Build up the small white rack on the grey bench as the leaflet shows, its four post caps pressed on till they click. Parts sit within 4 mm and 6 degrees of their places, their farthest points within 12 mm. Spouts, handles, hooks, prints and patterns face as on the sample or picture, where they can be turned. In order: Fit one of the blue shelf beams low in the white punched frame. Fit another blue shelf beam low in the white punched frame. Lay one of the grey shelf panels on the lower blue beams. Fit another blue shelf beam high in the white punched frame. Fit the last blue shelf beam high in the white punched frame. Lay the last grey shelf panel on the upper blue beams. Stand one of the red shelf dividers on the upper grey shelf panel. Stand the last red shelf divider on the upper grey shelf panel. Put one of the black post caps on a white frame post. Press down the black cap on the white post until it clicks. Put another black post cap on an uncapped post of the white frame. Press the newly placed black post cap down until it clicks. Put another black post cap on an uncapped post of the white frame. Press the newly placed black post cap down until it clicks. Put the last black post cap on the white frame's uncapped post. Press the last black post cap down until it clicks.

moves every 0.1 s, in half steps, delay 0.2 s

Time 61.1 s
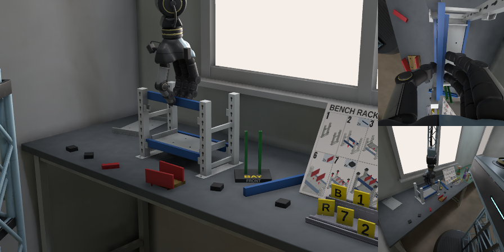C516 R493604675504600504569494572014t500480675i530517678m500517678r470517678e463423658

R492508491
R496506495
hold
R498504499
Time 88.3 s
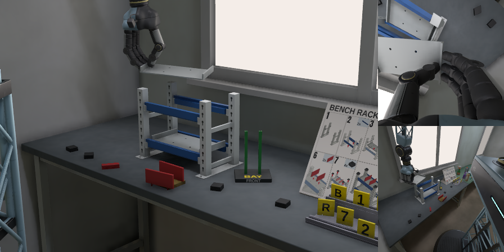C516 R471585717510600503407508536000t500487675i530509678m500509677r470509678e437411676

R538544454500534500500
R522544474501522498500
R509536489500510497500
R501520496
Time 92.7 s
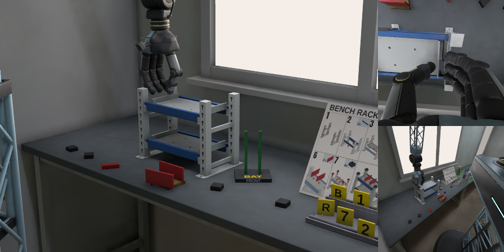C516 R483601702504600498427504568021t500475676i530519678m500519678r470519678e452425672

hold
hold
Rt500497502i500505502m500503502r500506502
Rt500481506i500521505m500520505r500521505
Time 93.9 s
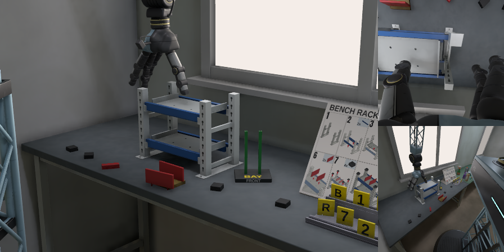C516 R483601702503600497427504568152t500411677i530615664m500590678r470616664e452424672

R499480492500506500500t500507500m500492500
R495476481501516498500t500509500m500490500r500501499
R493482467505532496500t500510500m500490500
R488488453510544493500t500510500m500490500
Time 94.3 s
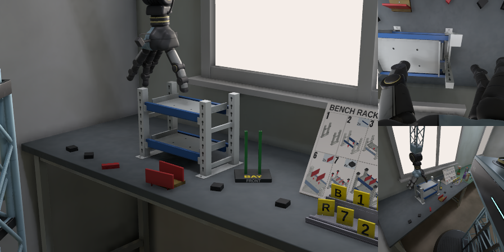C516 R483598700503600497429504571148t500413676i530624657m500584678r470621661e451422671

R487490442515552487500t500508499m500490499
R482492438519556479500t500506499m500489499
R480494437522556474500t500506499m500496500
R481496440526554470500t500507499m500496500e477496517
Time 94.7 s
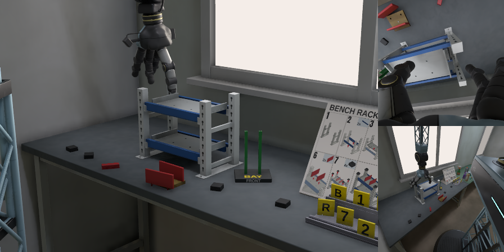C516 R481595690511599504458501591123t500424676i530624657m500570678r470623659e448416669

R484500439524550468500t500505500m500498500e479514527
R485506441524548468500t500503502i500498502m500485501r500500499e473536548
R482510448527546468500t500498500i500501500m500498500r500502498e476556557
R479516449530546468500t500501500
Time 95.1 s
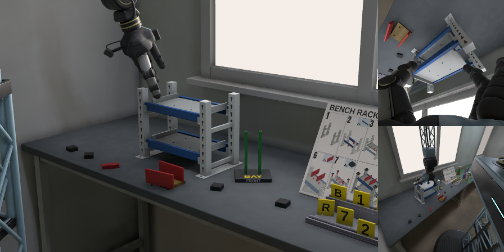C516 R478595677536592513496488599111t500430676i530624657m500565678r470623659e443415673

R480522444530548468500t500503499r500503497
R481530443530548470500r500505496
R480536447531546476500
R479540449533546483500t500501500
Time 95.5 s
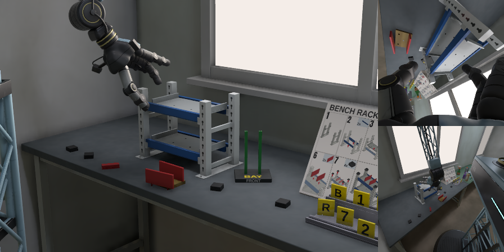C516 R475597665561578515525463590108t500432676i530624658m500563678r470621661e443429682

R485542448535544491500e556598483
R488542450534542498500e567580463
R494538452535542507500e574558441
R498534453536540512500e580538423
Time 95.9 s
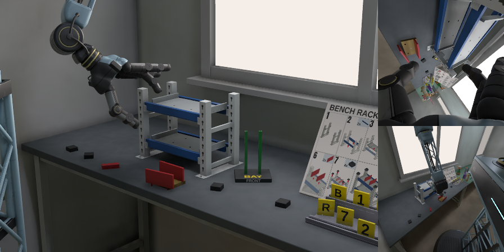C516 R471605653573568509547440565107t500433676i530624658m500563678r470623658e452451683

R505530458537538518500
R509526462537536524500e573500402
R515526461542536530500e556478417
R519526459546536535500e545472421
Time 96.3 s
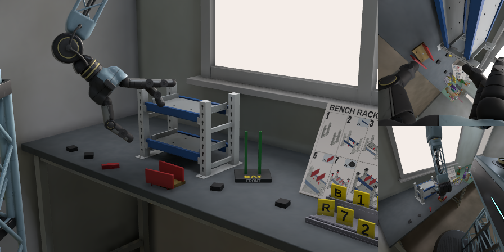C516 R471612644568573507569433529107t500433676i530624658m500563678r470623658e469460668

R522524461546538538500e539470424
R525524461545538540500e537476420
R527524462543538539500e537480420
R527526462540538536500e535496418
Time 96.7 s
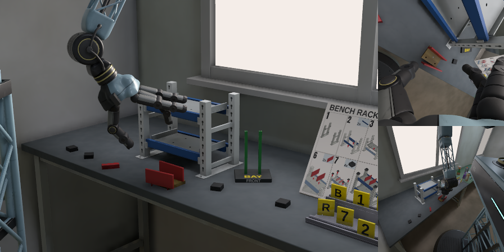C516 R475618636551584516586451486107t500433676i530623658m500563678r470624658e480455651

R525530464537536534500e535508418
R523538470534532531500e533524422
R520544475528526526500e528536431
R511544486518512516500e522538449
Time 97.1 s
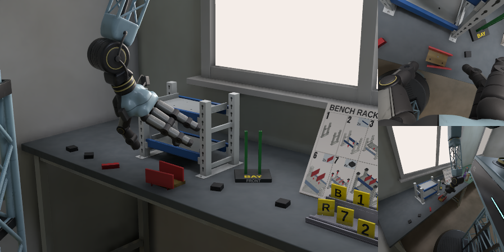C516 R480625628535589530585483451107t500433676i530623658m500563678r470624658e488454634

R504536495508502509500
R500518500
R499504502502500501500
hold
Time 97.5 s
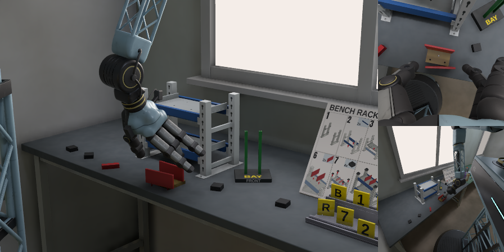C516 R482634626527589537582499443107t500433676i530623658m500564678r470624658e492462622

R500500500
hold
hold
R502482501496500499500
R504464505491500498500
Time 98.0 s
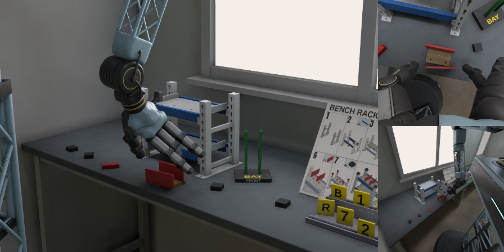C516 R482634626527589538582499443107t500433676i530623658m500564678r470624658e493463621

R511444516488500499500
R519428527483502499500
R531418539480504503500
R536416548478506506500
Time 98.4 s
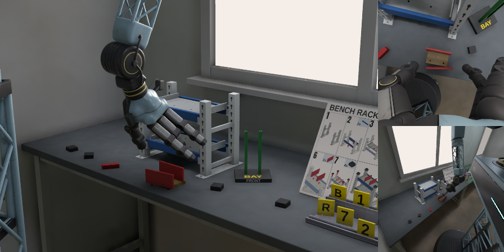C516 R484625628528591532582494443107t500433676i530623658m500564678r470624658e490454626

R541414552480506510500
R544412554482506514500
R549412558485506516500
R555414560485508519500
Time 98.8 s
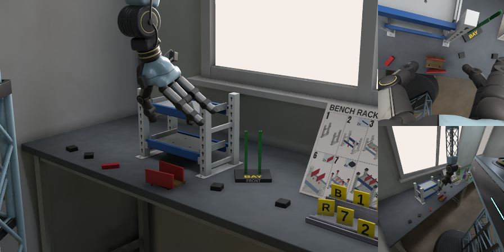C516 R492607638525595517580490440107t500433676i530623658m500564678r470624658e477429639

R559430571486508522500
R562450583487508523500
R559484594490508523500
R552516596494508521500e534556501
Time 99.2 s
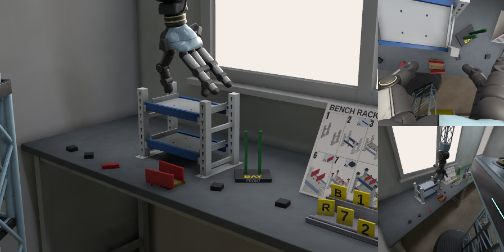C516 R503590652511599506577495436107t500433676i530623658m500564678r470624658e469410634

R537544579498506516500e541574506
R524558554501506511500e539576505
R511556529504504505500e531562499
R504544511504500501500e523542493
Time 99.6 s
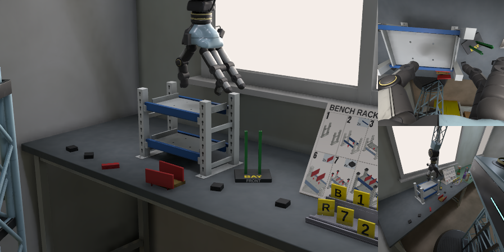C516 R512595670497600501574503432107t500433676i530623658m500564678r470624658e475420634

R500526500504500501500e513522493
Re505508496
hold
hold
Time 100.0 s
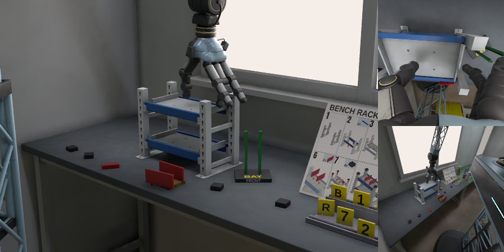C516 R513603672495600504573506432107t500433676i530623658m500564678r470624658e480430634

hold
R500508500
R499516502
R495518504
R494512505501500498500
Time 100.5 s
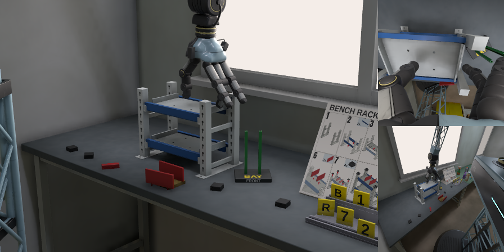C516 R513604672495600504573506432107t500433676i530623658m500564678r470624658e481431634

R492504507
R492500507
R495498506
R494500505
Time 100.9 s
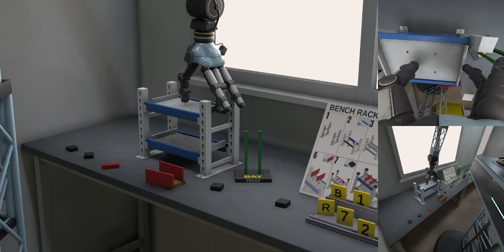C516 R512607673496600504573506432107t500433676i530623658m500564678r470624658e481433635

R495500504
hold
hold
hold
